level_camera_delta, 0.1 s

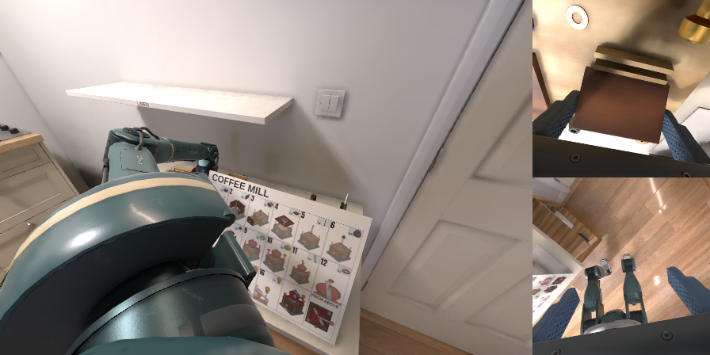R 382 139 -12, 0 100 0, 54 0 -84, 110. L -246 511 558, -16 92 -35, 91 0 -40, 98. Base. Head 57 34. Camera 557, 0 56 83, 100 0 0

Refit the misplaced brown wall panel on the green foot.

R500500500 L501504502503500498490 B500500500
